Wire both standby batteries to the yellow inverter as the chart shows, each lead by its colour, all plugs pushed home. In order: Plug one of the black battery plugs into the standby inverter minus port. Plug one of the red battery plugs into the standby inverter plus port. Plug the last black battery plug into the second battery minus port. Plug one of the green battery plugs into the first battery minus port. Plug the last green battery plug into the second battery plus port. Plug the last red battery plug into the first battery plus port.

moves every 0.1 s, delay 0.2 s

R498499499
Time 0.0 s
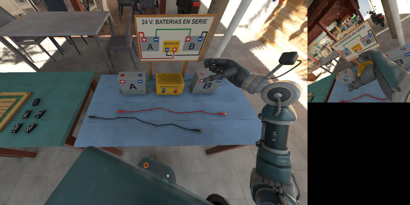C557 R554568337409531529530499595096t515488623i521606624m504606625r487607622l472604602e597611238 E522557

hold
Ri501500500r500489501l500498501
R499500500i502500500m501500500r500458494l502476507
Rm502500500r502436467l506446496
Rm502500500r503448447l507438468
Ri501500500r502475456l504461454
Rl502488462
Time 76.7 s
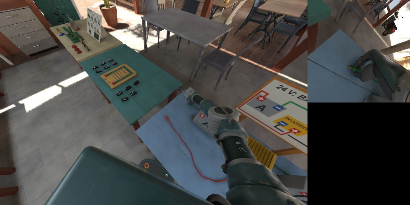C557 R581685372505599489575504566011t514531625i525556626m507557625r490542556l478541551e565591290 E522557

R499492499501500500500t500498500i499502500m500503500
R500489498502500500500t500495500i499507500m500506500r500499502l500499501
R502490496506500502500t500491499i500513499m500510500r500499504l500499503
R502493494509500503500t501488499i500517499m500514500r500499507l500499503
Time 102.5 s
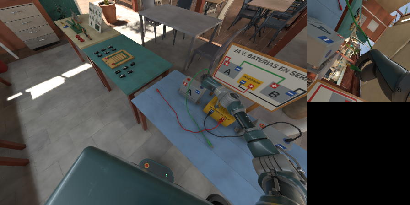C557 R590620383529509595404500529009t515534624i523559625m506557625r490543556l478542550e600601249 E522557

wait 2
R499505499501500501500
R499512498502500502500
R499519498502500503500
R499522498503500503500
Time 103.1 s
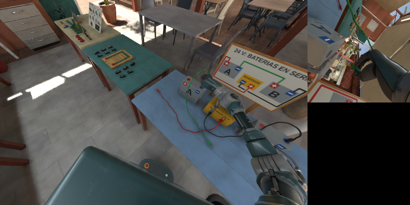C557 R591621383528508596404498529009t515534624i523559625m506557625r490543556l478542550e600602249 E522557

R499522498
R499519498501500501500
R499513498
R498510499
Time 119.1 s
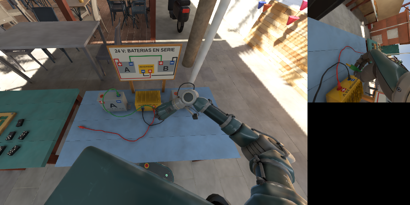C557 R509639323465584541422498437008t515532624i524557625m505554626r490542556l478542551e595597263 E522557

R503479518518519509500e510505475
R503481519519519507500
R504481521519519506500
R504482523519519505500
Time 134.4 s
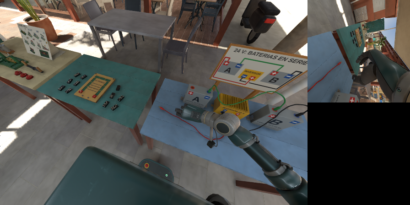C557 R543629320498578562402484516042t515518624i524575626m506575625r490540566l479539560e613595220 E522557

hold
hold
hold
hold
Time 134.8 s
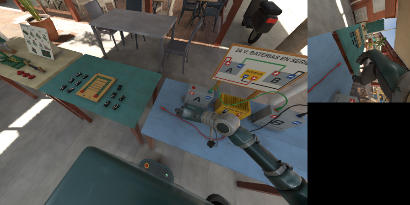C557 R542629320497578562403484516042t515518624i524575626m506575625r490540566l479539560e611595220 E522557

hold
hold
hold
R494508507499503500500
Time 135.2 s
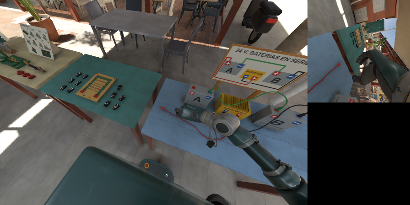C557 R542629320497578562402484516042t515518624i524575626m506575625r490540566l479539560e611596220 E522557

R489517515498507500500
R485523521495514500500
R485524523492521501500
R486522522491526502500
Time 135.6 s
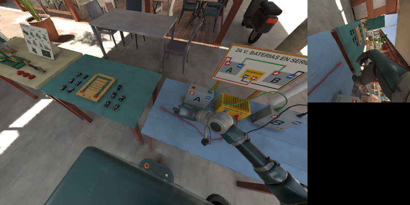C557 R540634324502580560404485523042t515518624i524575626m506575625r490540566l479539560e608600223 E522557

R487519519490528503500
R489517517491528504500
R491516517492528505500
R492515516492528506500
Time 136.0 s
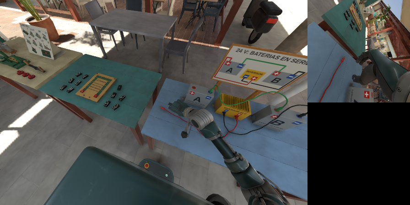C557 R535643333518588544420487558042t515518624i524575626m506575625r490540566l479539560e592616230 E522557

R492515515492528506500
R492515514493528507500
R492515514494528508500
R492515514495527509500e472506515
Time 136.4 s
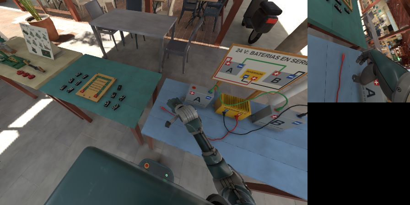C557 R533650339523594525451490586042t515518624i524575626m506575625r490540566l479539560e573627236 E522557

R493515514497527509500e488498520
R495515514498527509500e494495521
R494515514499528510500e483499517
R492516514500528510500e478501515
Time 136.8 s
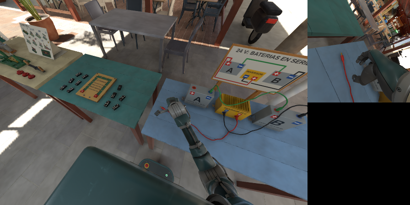C557 R530657344517598510490492599042t515518624i524575626m506575625r490540566l479539560e561630242 E522557

R491518515501527510500e478500515
R492520516502526510500e474499514
R491523516502525509500e471499512
R490524516503521507500e479496516
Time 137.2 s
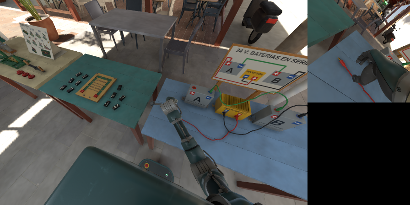C557 R527665351505600505531494595042t515518624i524575626m506575625r490540566l479539560e554630249 E522557

R490524516503517505500e491492520
R493520513502510503500e501491519
R496515508501505502500e505493514
R498508503e504496507
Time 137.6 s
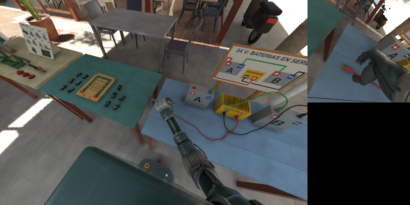C557 R523675358497600508557495582042t515518624i524575626m506575625r490540566l479539560e545628256 E522557

hold
hold
hold
hold
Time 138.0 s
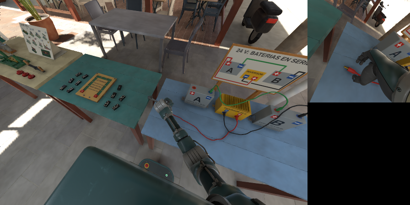C557 R522678359496600509559495581042t515518624i524575626m506575625r490540566l479539560e546626259 E522557

hold
hold
R501499500
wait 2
R500500499
hold
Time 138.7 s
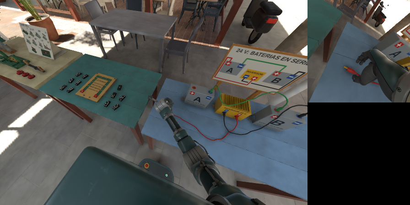C557 R523678360496600509559495581042t515518624i524575626m506575625r490540566l479539560e547626259 E522557

hold
R498503499501500500500t500505500i500494500m500495500e502499502
R498507499e504498503
R499511499i500494500m500495500e504498504
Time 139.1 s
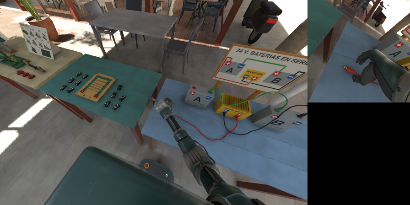C557 R523678359496600509559495581042t515518624i524575626m506575625r490540566l479539560e547626259 E522557

R498512499t500504500i500494500m500495500e503498504
R498512498t500504500i500494500m500495500e502497504
R499509499t500504500i500494500m500495500e503497504
R499507499t500504500i500494500m500495500e504497505
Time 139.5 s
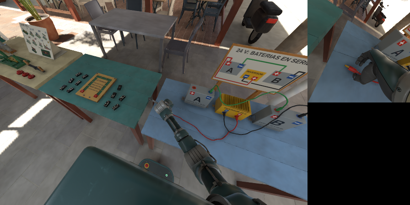C557 R523682359496599509559495581030t515523624i524568626m506570625r490540566l479539560e548626260 E522557

R500504499500501499500t500504500i500494500m500495500e504497505
Rt500504500i500494500m500495500
R500501499500500500500t500505500i500494500m500495500
Rt500505500i500493500m500495500
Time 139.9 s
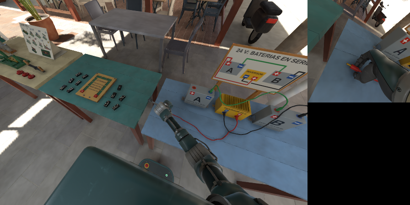C557 R522685359496599510559494580019t515528624i524560626m506563625r490540566l479539560e550624262 E522557

Rt500501500i500498499m500495500
Rm500495500
Rm500495500
Rm500495500
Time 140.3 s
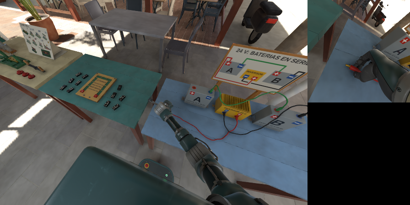C557 R522685359496599510559495580012t515529625i525556627m506557625r490540566l479539560e550624262 E522557

Rt501510497i498494498m500498498r500500499l500500499
Rt501518495i498491497m500495496r500500497l500500497
Rt502524492i497489496m499493495l501500497
R499499499t502522493r500500497
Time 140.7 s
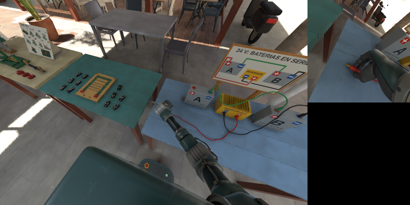C557 R523685359496599510559494580011t515529625i524556625m506553626r490540566l479539559e550624262 E522557

R500490499500499499500m499492496r500500497l501501497
R502477499499498498500i498488496
R506461502496494494500t502520493r500500497
R510451504493489489500r500501497l500500498
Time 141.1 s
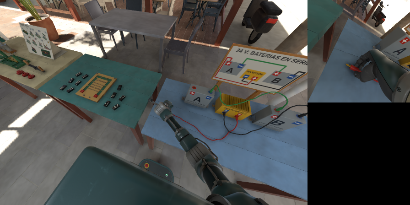C557 R523684359497600509559494581009t515532624i523557626m506554625r490540562l479539556e551624262 E522557

R513451507491486484500e517481523
R514457507490484482500r500501497l500500498e516478526
R513463508490483481500
R513467507491483480500
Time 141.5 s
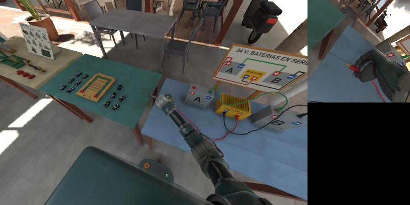C557 R527666360510599501546494588008t515532624i524556626m506554625r490541559l479540553e557620267 E522557

R513471506493483480500m500491495r500501499l500501499
R513474506495483480500
R514475507496483479500
R514476507497483479500
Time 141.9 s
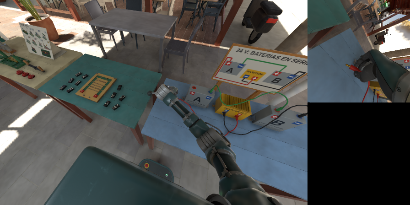C557 R534652363539592495522496598008t515532624i524556626m506554625r490541557l479540552e562611275 E522557

R515478506499483479500
R515478506501483479500e521483504
R517478506502483479500
R517479506503483479500
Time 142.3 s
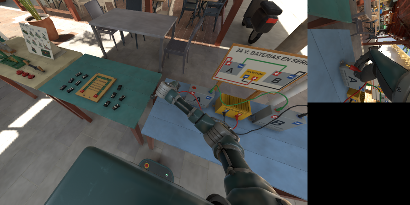C557 R542641366565576505495498600008t515532624i524556626m507554625r490542556l478541551e568605279 E522557

R519480507504483479500
R520479508506483480500
R524479509508484480500
R527479510509484481500r499501499l500501500
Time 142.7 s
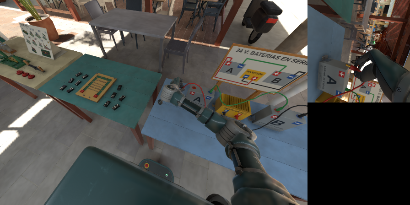C557 R550631370581552526470499595008t515532624i524556626m507554625r490542556l478541551e578598278 E522557

R532477513509484482500
R536478515509485484500e531479485
R536486516507488488500e523483488
R531496514505492492500e514491491
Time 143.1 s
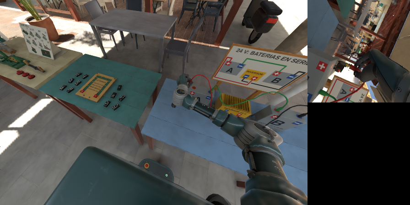C557 R562621376583524550448499586008t515532624i524556626m507554625r490543556l478542551e591592273 E522557

R518505509e504499496
R507509504501499499500e499503498
R500507501
hold
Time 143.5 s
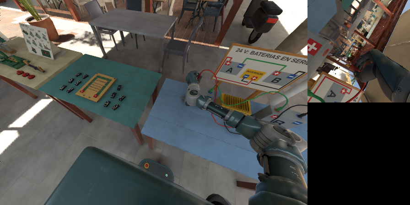C557 R575618382578509562438500579008t515532624i524556626m507554625r489543556l478542551e597587269 E522557

hold
hold
R499499499500500499500
hold
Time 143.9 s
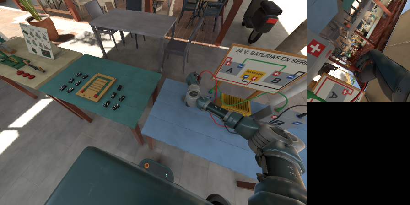C557 R575620383578509562438500578008t515532624i524556626m507554625r489543556l478542551e597588269 E522557

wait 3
R498499499
hold
hold
R498499500
hold
hold
R499499499
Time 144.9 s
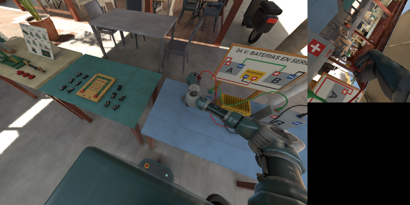C557 R575620383578509562438500578008t515532624i524556626m507554625r489543556l478542551e597588269 E522557

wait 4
R498506499501500501500
R498514498502500502500
R498520498503499502500
R498521498503499501500
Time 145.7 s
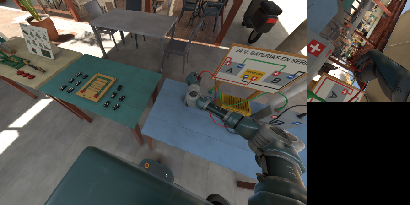C557 R575621383578509562438499578008t515532624i524556626m507554625r489543556l478542551e597589269 E522557

R498521498502500501500
R498518498
R499513499e495504502
R499509499
